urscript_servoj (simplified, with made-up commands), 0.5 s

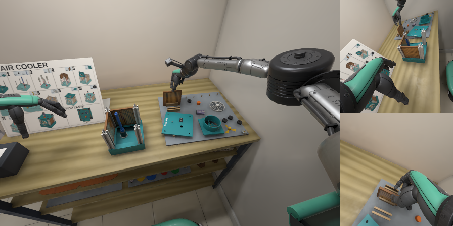R joints 95 30 -112 55 96 -34 37, 705 -185 132, 1 26 -96, 100 -6 0, 8, tips 15 30 124, 15 63 125, 6 44 74, -10 40 66, -22 39 59. L joints 49 63 -35 87 100 -77 -35, 501 322 192, -13 -11 -98, -64 77 0, 96, tips 15 12 123, 21 -106 124, 4 -106 125, -13 -107 122, -28 -104 102. Torso joints 311. Base. Head -14 41. Camera 108 -20 550, 69 -18 -70, -23 -97 1
right: servoj([1.6515, 0.5159, -1.9607, 0.9583, 1.6687, -0.5917, 0.6429])
right: rq_move(233)
right: set_thumb([0.015, 0.030, 0.124])
right: set_index([0.015, 0.063, 0.125])
right: set_middle([0.006, 0.044, 0.074])
right: set_ring([-0.010, 0.040, 0.066])
right: set_little([-0.022, 0.039, 0.059])
left: servoj([0.8467, 1.1008, -0.6087, 1.5113, 1.7399, -1.3426, -0.6094])
left: rq_move(0)
left: set_thumb([0.015, 0.012, 0.123])
left: set_index([0.021, -0.106, 0.124])
left: set_middle([0.004, -0.106, 0.125])
left: set_ring([-0.013, -0.107, 0.122])
left: set_little([-0.028, -0.104, 0.102])
set_torso([0.311])
set_base([0.000, 0.000, 0.0000])
set_head([-0.2365, 0.7192])

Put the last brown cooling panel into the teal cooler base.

right: servoj([1.6207, 0.5035, -1.9679, 0.9407, 1.6444, -0.5686, 0.6632])
right: rq_move(234)
right: set_little([-0.021, 0.039, 0.059])
set_head([-0.2348, 0.7188])
